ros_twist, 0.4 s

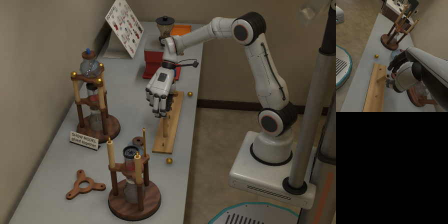R 551 -45 155, 0 0 -100, 6 100 0, 34, tips 21 39 176, 34 94 178, 9 94 178, -14 57 94, -30 56 85. Base. Camera -57 1322 1244, 32 -74 -59, -92 -39 -1

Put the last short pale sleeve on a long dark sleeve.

twist: {linear: {x: -0.002, y: 0.004, z: 0.000}, angular: {x: 0.00, y: 0.00, z: 0.00}}
gripper: {position: 0.033}
thumb: {thumb_x: 0.000, thumb_y: 0.000, thumb_z: 0.000}
index: {index_x: 0.000, index_y: 0.000, index_z: 0.000}
middle: {middle_x: 0.000, middle_y: 0.000, middle_z: 0.000}
ring: {ring_x: 0.000, ring_y: 0.000, ring_z: 0.000}
little: {little_x: 0.000, little_y: 0.000, little_z: 0.000}
cmd_vel: {linear: {x: 0.000, y: 0.000}, angular: {z: 0.000}}
